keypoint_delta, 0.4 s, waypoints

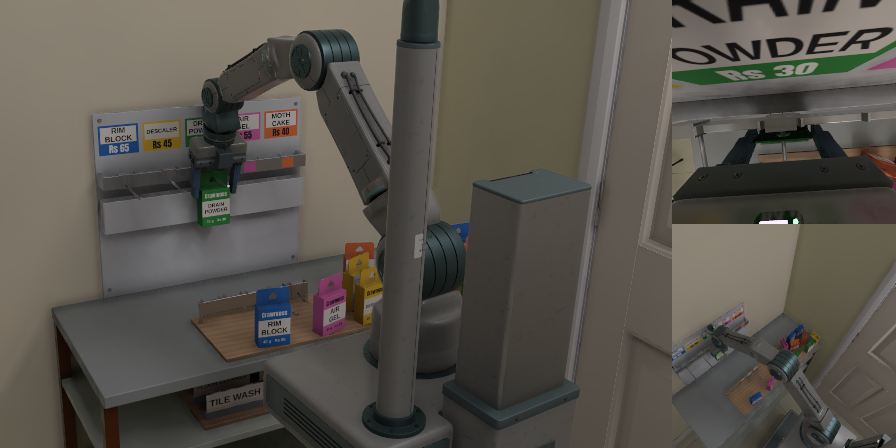R -241 584 1781, -13 97 22, 87 0 50, 75. Base. Camera 818, 1 34 94, 100 -3 0

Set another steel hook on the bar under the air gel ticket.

R535446443499501499499501499
